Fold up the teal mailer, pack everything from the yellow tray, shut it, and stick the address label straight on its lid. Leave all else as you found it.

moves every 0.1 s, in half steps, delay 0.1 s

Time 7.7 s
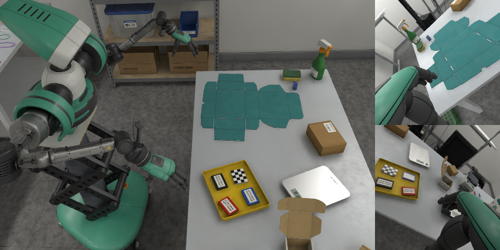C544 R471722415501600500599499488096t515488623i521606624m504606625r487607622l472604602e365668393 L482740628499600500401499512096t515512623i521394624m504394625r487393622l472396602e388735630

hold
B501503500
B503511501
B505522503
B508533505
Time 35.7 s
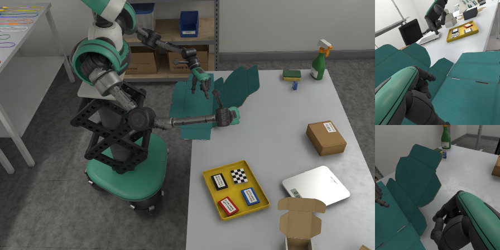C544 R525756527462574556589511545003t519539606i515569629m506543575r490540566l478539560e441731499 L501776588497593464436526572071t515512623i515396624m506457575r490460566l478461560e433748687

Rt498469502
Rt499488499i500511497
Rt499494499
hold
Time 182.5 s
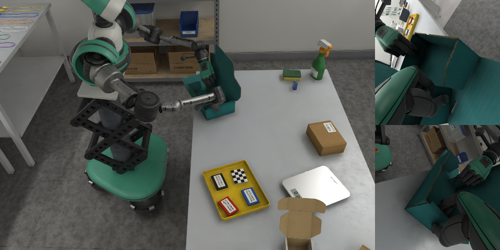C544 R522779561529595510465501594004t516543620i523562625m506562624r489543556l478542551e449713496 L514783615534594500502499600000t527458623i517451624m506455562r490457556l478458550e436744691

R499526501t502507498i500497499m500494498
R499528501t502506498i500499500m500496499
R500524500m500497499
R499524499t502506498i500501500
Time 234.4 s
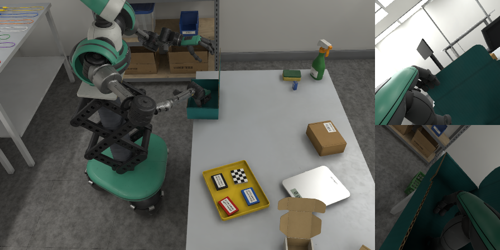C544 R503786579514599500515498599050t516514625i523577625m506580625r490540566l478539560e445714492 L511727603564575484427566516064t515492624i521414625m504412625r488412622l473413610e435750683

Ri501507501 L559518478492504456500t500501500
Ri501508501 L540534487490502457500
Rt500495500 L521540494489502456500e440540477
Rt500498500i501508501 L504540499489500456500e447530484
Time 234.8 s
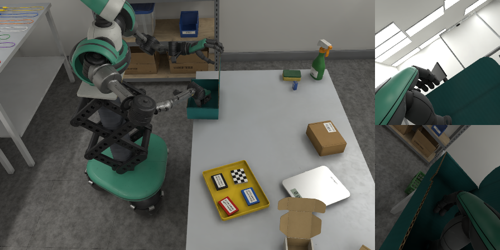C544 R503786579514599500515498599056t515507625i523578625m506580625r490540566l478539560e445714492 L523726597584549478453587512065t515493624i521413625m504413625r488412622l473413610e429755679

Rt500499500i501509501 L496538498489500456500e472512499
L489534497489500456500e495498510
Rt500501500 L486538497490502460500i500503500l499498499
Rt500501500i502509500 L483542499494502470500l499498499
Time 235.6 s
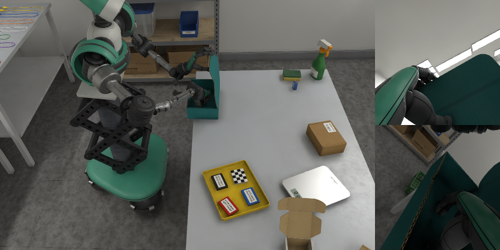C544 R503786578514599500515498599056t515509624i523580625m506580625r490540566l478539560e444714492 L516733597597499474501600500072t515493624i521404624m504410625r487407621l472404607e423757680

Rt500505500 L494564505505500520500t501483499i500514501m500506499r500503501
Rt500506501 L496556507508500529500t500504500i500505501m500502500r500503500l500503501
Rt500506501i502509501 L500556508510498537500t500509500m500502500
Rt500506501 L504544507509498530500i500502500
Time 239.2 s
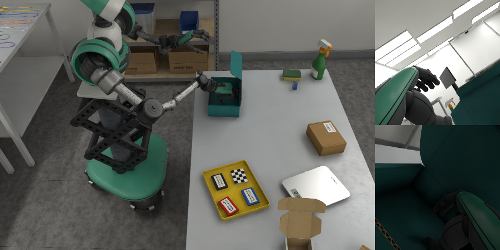C544 R540783589528596506593471522052t517513625i524580625m506580625r490540566l478539560e448736515 L509727626587543477459591511065t515494624i521413625m504413626r487412621l473412610e404743706

R471430469500486500500
R467422459500478503500t500499500
R472420450498472504500
R476420443498470507500
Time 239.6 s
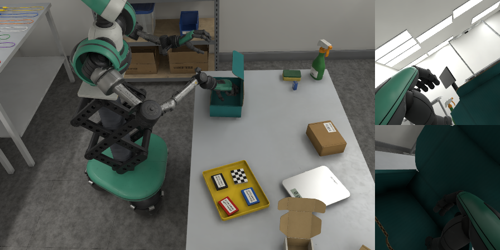C544 R536772583527596508591472531050t515515625i524580625m506580625r490540566l478539560e446731505 L509727626587543477459590511065t515494624i521413625m504413626r487412621l473412610e405743706

R479420440498468510500e482428431
R481428447498472507500e483436444
R487456468498482504500
R495484489 L499500501
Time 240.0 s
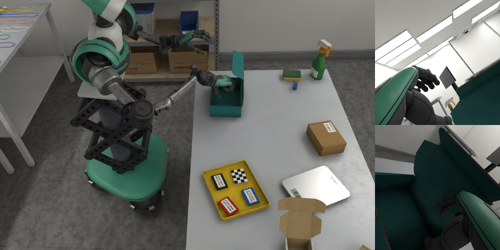C544 R531757572521597511584476549051t515514625i524580625m506580625r490540566l478539560e442718492 L509727626587543477459590511065t515494624i521413625m504413626r487412621l473412610e405743706

hold
hold
hold
hold
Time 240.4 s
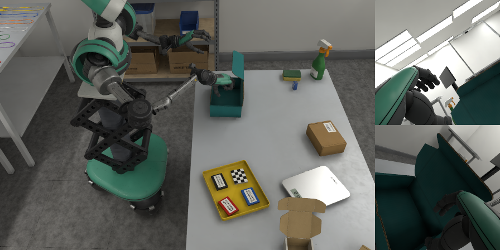C544 R530755570520597511582477552051t515514625i524580625m506580625r490540566l478539560e442717490 L509727626587543477459590511065t515494624i521413625m504413626r487412621l473412610e405743706

L497498500
L496498501
L497498500
hold
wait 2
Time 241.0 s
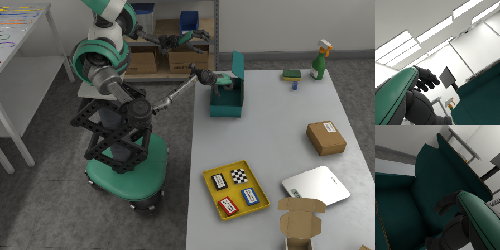C544 R530755570520597511582477552051t515514625i524580625m506580625r490540566l478539560e442717490 L509727626587543477459590511065t515494624i521413625m504413626r487412621l473412610e404743706

Rt500499500i500501500
Rt500494500i498507501m499490496
Rt500486501i495516501m498474483
Rt500479500i494518500m499466464
Rt500480498i494518497m501474459
Ri496511497m501489468
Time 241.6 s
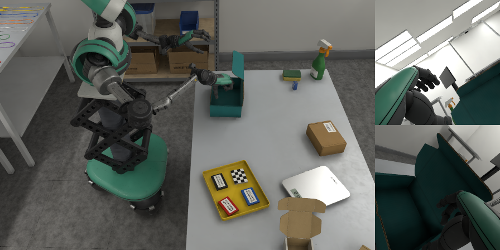C544 R530755570520597511582477552062t515497625i519598626m505549599r490540566l478539560e442717490 L509727626587543477459590511065t515494624i521413625m504413626r487412621l473412610e404743706

hold
Rm500500493
hold
R499500496500498500500t500502501i499492502 L500504503t500498500i500502500m500502500r500503500l499499500
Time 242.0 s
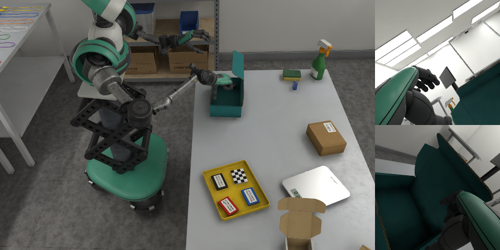C544 R530755570520597511582477552072t515488623i516606624m506544575r490540566l478539560e442717490 L509727626587543477459590511065t515494624i521413625m504413626r487412621l473412610e404743706

R491506467496484496500t500504501 L502532526t500492500i500508500m500508500r500508500l499505500
R484514433488468490500 L505564553t500488500i500512500m500512500r500512500l500509500e445494505
R477518412484460485500t500506501 L505580569500502503500t500488500i500512500m500512500r500512500l500509499e435486509
R475516409484458485500t500506502i500494501 L503572577501506507500t500490500i500512500m500512500r500512500l500509499
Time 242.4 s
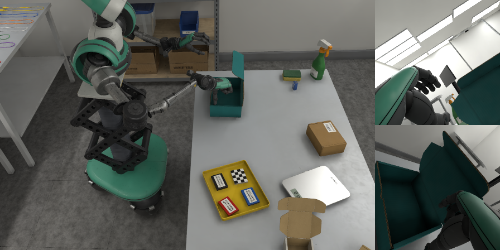C544 R528757562523597509573477565064t515491624i515598625m506544574r490540566l478539560e438715486 L509735633587543476459590511048t515485625i521422625m504422626r487421621l473419610e399742707

R478518409485456487500t500501500i500499500 L501548589502512514500t500492500i500505500m500506500r500505500l500508500
R479520410482456487500t500500501i500498500 L501520598504518521500t500498500i500504500m500504500r500504500l500505500
R480518412484456485500t500508502i500492501m500500498r500500498l501500498 L501490600506524527500t500497500i500502500r500502500l500503500
R477518412485456487500t500498500i500502500m501500500r499500500l501500500 L499476605506526533500t500497499i500504499m500503499
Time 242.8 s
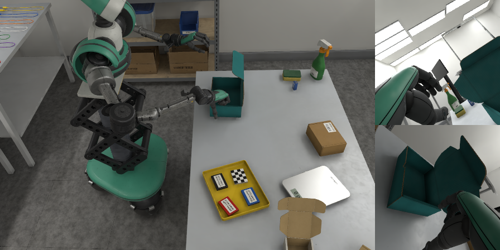C544 R524760543531595506548480585059t515495625i515595626m506544574r490540566l478539560e428711479 L509744651579553469450585518032t515477625i521430625m504431626r487430621l473428609e388734712

R477516412485456487500t500498500i500502500m500500501 L496468613507528537500t500498500i500501500m500501500
R477518412482456487500t500502500i500497500m500500499r500500499l500500499 L496468619507530537500
R479518410481456485500t501513502i501485501m500500497r500500497l500500497 L497466617509532536500
R479518410482456487500t500519502i501480501 L499468613509530536500
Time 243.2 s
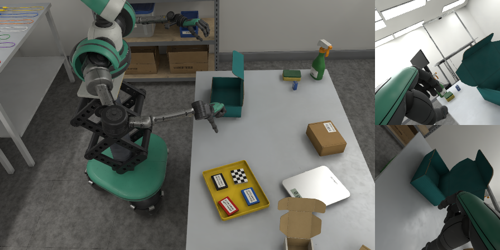C544 R520764525538592505518487597055t515498626i515592626m506544573r490540565l479539558e421711475 L508739674556572458436569533028t515475624i521432625m504432626r487431621l473429609e384730713

R478518409484456485500t500495498i500509498m500500502r500500502l500500502 L499474578506520524500
R479518410484456485500i500516498r500500502l500500502 L498486532502510511500
R484514436488470490500r500500502
R494504473494486497500r500500501l500500501
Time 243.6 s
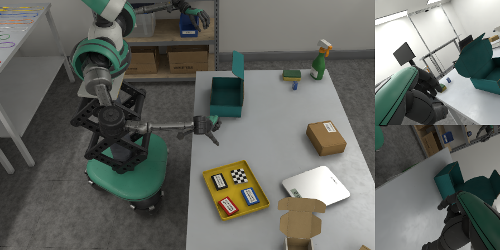C544 R516767506546588508487498599056t515499625i515595626m506544574r490540565l478539559e418711474 L507735687539580454432559543028t515475625i521432625m504432626r487431621l473429609e391723718

hold
hold
R500500500
hold
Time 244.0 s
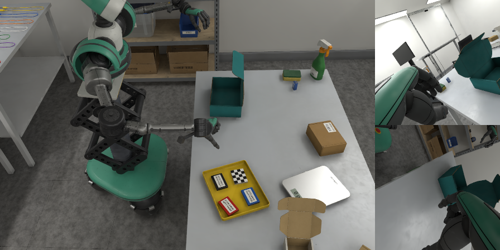C544 R515768505546588508484499599060t515496624i515597625m506544574r490540566l478539560e418711475 L507735687539580454432559543028t515475625i521432625m504432626r487431621l473429609e391723718

B501498500
L500500500 B506491500
B515479499
B523466499
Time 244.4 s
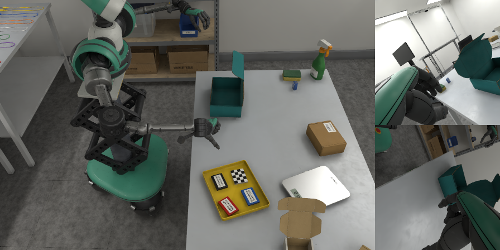C544 R516767504546588507485500599060t515496624i515598625m506544574r490540566l478539560e419711473 L507735685540579454432559543028t515475625i521432625m504432626r487431621l473429609e392723717

B530456499
B533450499
B535448499
B533451499
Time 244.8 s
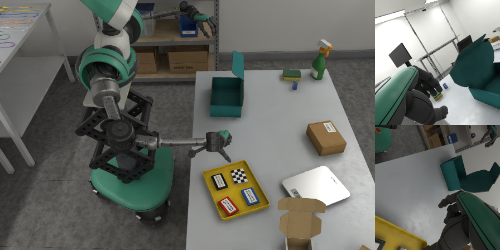C544 R528768483546588508485499599060t515496624i515598625m506544574r490540566l478539560e429711456 L520735665539580454432559544028t515475625i521432625m504432626r487431621l473429609e402723700

B529457499
B522467499
B514479499
B506491500
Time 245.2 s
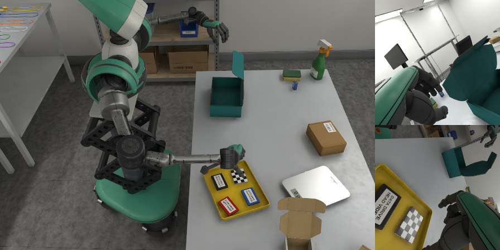C544 R538769466546589508485499599060t515496624i515598625m506544574r490540566l478539560e440711438 L531735647539580455432558544028t515475625i521432625m504432626r487431621l473429609e414723682

hold
hold
hold
hold
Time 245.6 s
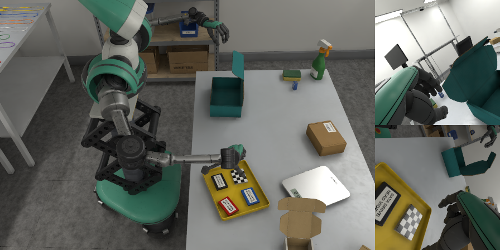C544 R538767466546588507485500599060t515496624i515598625m506544574r490540566l478539560e441711435 L530735648539580454432559544028t515475625i521432625m504432626r487431621l473429609e415723680

hold
hold
hold
hold
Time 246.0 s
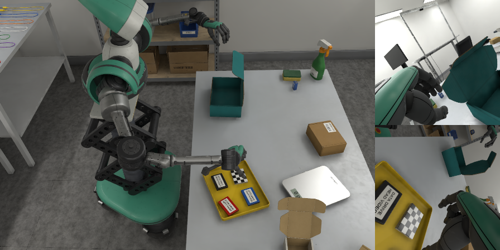C544 R538768465546588508485499599060t515496624i515598625m506544574r490540566l478539560e441711435 L531735647539580454432559544028t515475625i521432625m504432626r487431621l473429609e415723679

hold
R500504500t500501500i500499500
R500526503
R500550506500498500500
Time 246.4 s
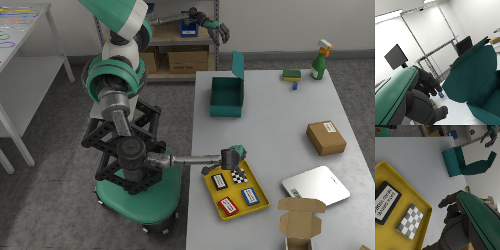C544 R538768465546588507485499599059t515496624i515597625m506544574r490540566l478539560e441711435 L531735647539580454432559544028t515475625i521432625m504432626r487431621l473429609e415723679

R500562506
R500558503499498499500
R500548503
R499538501
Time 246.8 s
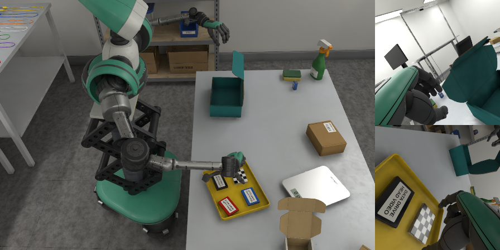C544 R538780466546588508484500599058t515497624i515596625m506544574r490540566l478539560e443716437 L531735647539580454432559544028t515475625i521432625m504432626r487431621l473429609e415723679

R499532501
R500528500
R500516500
hold
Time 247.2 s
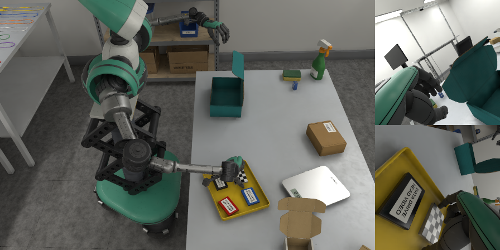C544 R538786466547588508484500599059t515496624i515597625m506544574r490540566l478539560e444719439 L531735647539580454432559544028t515475625i521432625m504432626r487431621l473429609e415723679

hold
R500506500
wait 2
Rt501507500i501493500
R500504500t501512500i501488500
Rt501514500i501486500
R500502500t502506501i501494501
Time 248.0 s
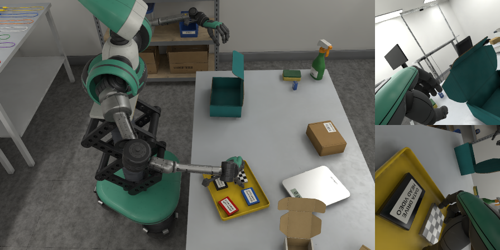C544 R538786467547588508484500599055t514499624i514594625m506544574r490540566l478539560e444719439 L531735647539580454432559544028t515475625i521432625m504432626r487431621l473429609e415723679

R500502500t502512501i501487501m500500498r500501498l501500498
R500502500t502518500i502481500m500500497r500500497
R500502500t502520499i502479499m500500497l501501497
R500498500m500500497r500500497
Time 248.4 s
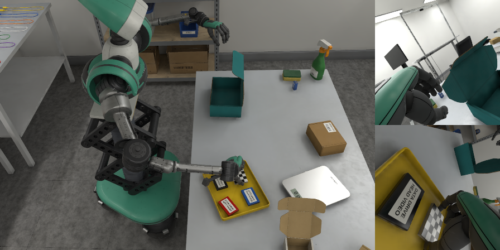C544 R538786467547588508484500599044t514507625i514587625m506544573r490540564l479539558e444719439 L531735647539580454432559544028t515475625i521432625m504432626r487431621l473429609e415723679

R500486500m500500497r500500497l501500497
R500472500m500500497r500500497l500500498
R500458500m500500497r500500497l500500498
R500450500m500500497r500501497l500500498
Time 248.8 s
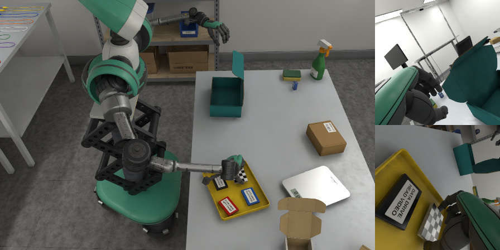C544 R538784467546588508484500599043t515507625i515587625m506544569r490540561l479540555e443718438 L531735647539580454432559544028t515475625i521432625m504432626r487431621l473429609e415723679

R500442500e495474489
R500444500m500500497r500501498l500501498e496474490
R499464499
R500486500
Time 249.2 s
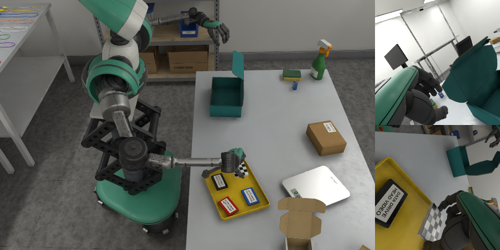C544 R538773467547588507484500599043t515507625i515587625m506544566r490541558l479540553e442713436 L531735647539580454432559544028t515475625i521432625m504432626r487431621l473429609e415723679

Rm500501498r499501499l500501499
hold
R500498508
R498488557500502500500r500501499
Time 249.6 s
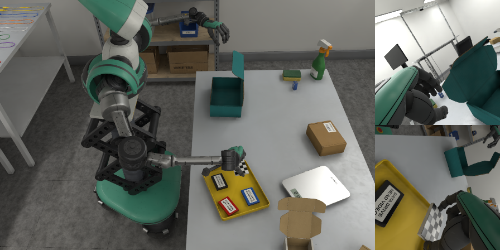C544 R538771467546588508484500599043t515507625i515587625m506545563r490542557l478541552e442712436 L531735647539580454432559544028t515475625i521432625m504432626r487431621l473429609e415723679

R496478607500506500500
R494474637500508500500
R495472641500508500500e521500508
R495472641500508500500
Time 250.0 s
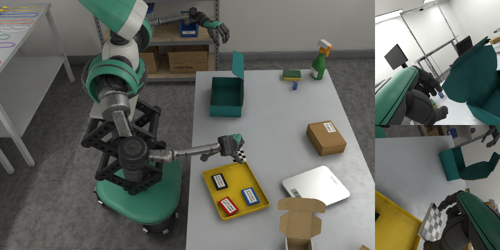C544 R538768484546588506487500599043t515507625i515587625m506545563r490542556l478541551e442713436 L531735647539580454432559544028t515475625i521432625m504432626r487431621l473429609e415723679

R495472639501508499500
R495472639501508499500
R494472640503506500500
R490472641501506501500e562512543
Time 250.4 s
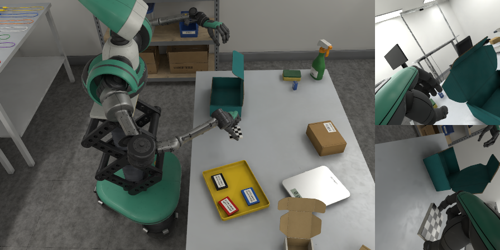C544 R537762513547588503493500600043t515507625i515587625m506545563r490542556l478541551e450714440 L531735647539580454432559544028t515475625i521432625m504432626r487431621l473429609e415723679

R484476638500508500500e565510549
R474480636500508500500e560512553
R464488635501508499500
R466492633501508499500
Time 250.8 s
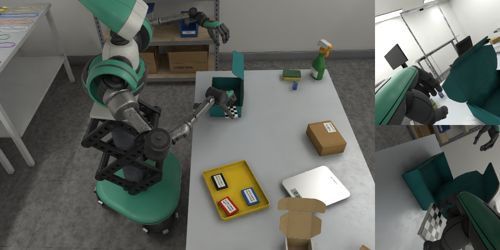C544 R534758541547589501498500600043t515507625i515587625m506545563r490542556l478541551e463717450 L531735647539580454432559544028t515475625i521432625m504432626r487431621l473429609e415723679

R474498634501508499500
R491504634500508500500
R504510636500508500500
R514514638500508500500
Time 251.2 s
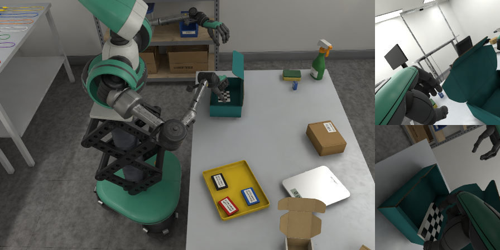C544 R529757568547588498503500600043t515507625i515587625m506545563r490542556l478541551e475722468 L531735647539580454432559544028t515475625i521432625m504432626r487431621l473429609e415723679

R518518634501508499500e537508627
R520530615501506499500
R520546591501506499500
R519568556
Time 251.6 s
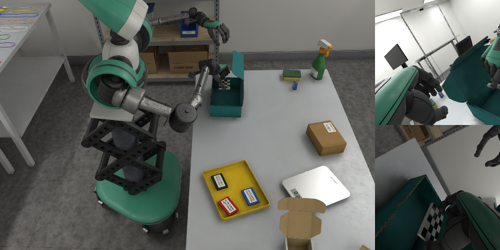C544 R532761595546588496508500600043t515507625i515587625m506545563r490542556l478541551e483725493 L531735647539580454432559544028t515475625i521432625m504432626r487431621l473429609e415723679

R520580528
R520582506
R517574498
R511562495
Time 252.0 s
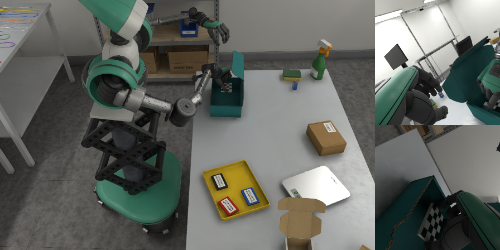C544 R536776604546588495510500599043t515507625i515587625m506545563r490542556l478541551e481729504 L531735647539580454432559544028t515475625i521432625m504432626r487431621l473429609e415723679

R504546496t500514499i501486499
R503524497t500505500i500495500
R501506499t500499500i500501500
Rt500499500i500502500
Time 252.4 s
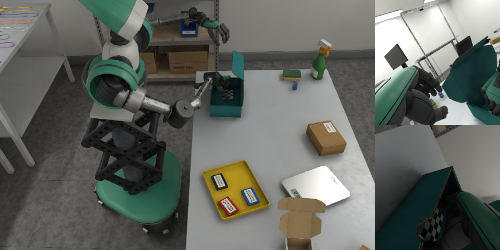C544 R538785603547588496510500599044t515507625i515587625m506545563r490542556l478541551e479733505 L531735647539580454432559544028t515475625i521432625m504432626r487431621l473429609e415723679

R499496499t500498500i500502500
R500494497t500498500i500502500
Rt500494500i500505500m500500502r500499501l500499501
Ri500506500m500499506r500497503l500499504
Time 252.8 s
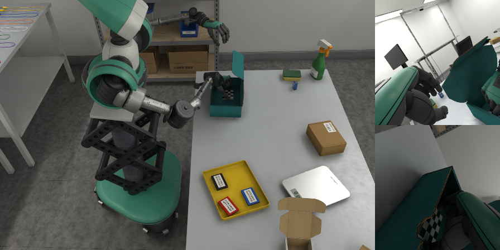C544 R538785603547588496510500599047t515505625i515590625m506545563r490542556l478541551e479733505 L531735647539580454432559544028t515475625i521432625m504432626r487431621l473429609e415723679

Rt500495500m500498507r500498506l500499503
Rm500499507l501499506
Rm500500506l501499504
Rr500500502l501499504
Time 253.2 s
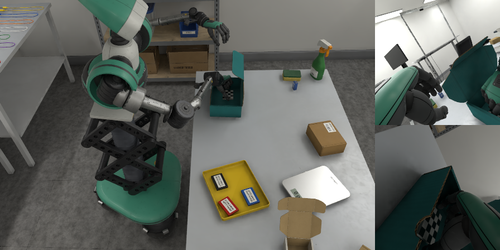C544 R538785603547588496510500599055t515499625i515595625m506543570r490540561l478540555e479732505 L531735647539580454432559544028t515475625i521432625m504432626r487431621l473429609e415723679

R499498501r500500502e491514505
Rm500500501r500500502e476532512
Rr500500502e466544516
Rr500500502e462546521
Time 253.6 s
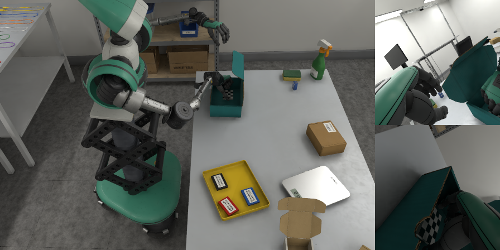C544 R538785603546588496510499599056t515498625i515595625m506543574r490540564l479539559e477735506 L531735647539580454432559544028t515475625i521432625m504432626r487431621l473429609e415723679

Re462544524
R500500500e471532519
Re485514511
hold
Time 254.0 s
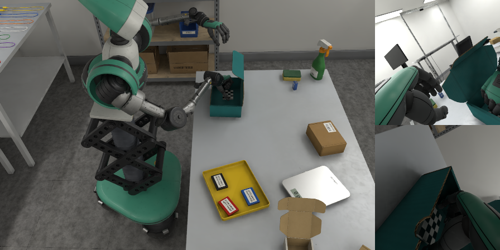C544 R538785603546589496510499599056t515498625i515595625m506543574r490540566l479539559e470744510 L531735647539580454432559544028t515475625i521432625m504432626r487431621l473429609e415723679

hold
hold
R493460501e520482487
R484422501499500499500t500502500i500497500e529472481
